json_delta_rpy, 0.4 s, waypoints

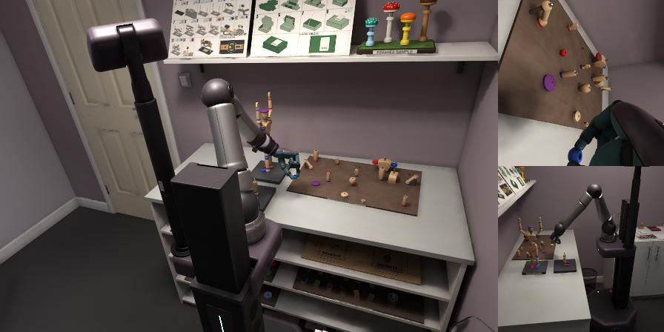R 471 -46 127, -35 -46 -82, 80 -61 0, 6, tips 15 33 124, 15 61 125, 7 45 63, -10 42 56, -22 41 51. Base. Camera -644 -398 859, 77 39 -50, 39 -91 -10

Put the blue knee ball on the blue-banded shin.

{"arm": {"position": {"x": -29.7, "y": 120.1, "z": 16.1}, "rotation": {"roll": -0.2, "pitch": 0.0, "yaw": 4.7}, "grip": 0.00, "thumb": {"thumb_x": 0.9, "thumb_y": 9.0, "thumb_z": -2.5}, "index": {"index_x": 0.8, "index_y": -7.2, "index_z": -2.3}, "middle": {"middle_x": 0.0, "middle_y": 0.0, "middle_z": -0.1}, "ring": {"ring_x": -0.2, "ring_y": 0.2, "ring_z": -0.3}, "little": {"little_x": 0.4, "little_y": 0.0, "little_z": -0.1}}, "base": {"forward": -0.1, "left": 0.1, "turn_left": 0.0}}
